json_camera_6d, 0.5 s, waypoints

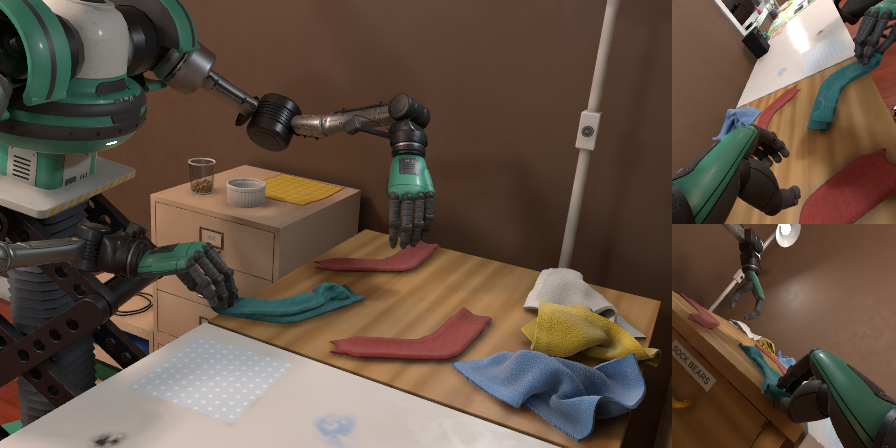R -171 113 1090, 65 74 16, 75 -59 -30, 1, tips 15 37 125, 22 53 126, 4 53 127, -13 47 122, -28 48 109. L 104 18 1212, -6 94 33, 1 -33 94, 42, tips 15 -18 124, 21 -75 125, 4 -75 126, -13 -76 122, -27 -78 109. Base. Camera 670, 7 -94 -33
{"right": {"position": [-0.171, 0.113, 1.090], "rotation": [0.127, -0.319, 0.939, 0.748, -0.591, -0.302], "gripper": 0.001, "thumb": [0.015, 0.037, 0.125], "index": [0.022, 0.053, 0.126], "middle": [0.004, 0.053, 0.127], "ring": [-0.013, 0.047, 0.122], "little": [-0.028, 0.048, 0.109]}, "left": {"position": [0.104, 0.018, 1.212], "rotation": [-0.998, -0.057, -0.010, 0.009, -0.330, 0.944], "gripper": 0.042, "thumb": [0.015, -0.018, 0.124], "index": [0.021, -0.075, 0.125], "middle": [0.004, -0.075, 0.126], "ring": [-0.013, -0.076, 0.122], "little": [-0.027, -0.078, 0.109]}, "base": [0.000, 0.000, 0.000]}

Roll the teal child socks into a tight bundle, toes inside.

{"right": {"position": [-0.169, 0.112, 1.088], "rotation": [0.127, -0.320, 0.939, 0.826, -0.490, -0.279], "gripper": 0.000, "thumb": [0.017, 0.056, 0.119], "index": [0.020, 0.043, 0.122], "middle": [0.004, 0.044, 0.124], "ring": [-0.013, 0.047, 0.122], "little": [-0.028, 0.048, 0.109]}, "left": {"position": [0.104, 0.018, 1.212], "rotation": [-0.998, -0.057, -0.010, 0.009, -0.330, 0.944], "gripper": 0.041, "thumb": [0.015, -0.018, 0.124], "index": [0.021, -0.076, 0.125], "middle": [0.004, -0.075, 0.126], "ring": [-0.013, -0.076, 0.122], "little": [-0.027, -0.078, 0.109]}, "base": [0.000, 0.000, 0.000]}
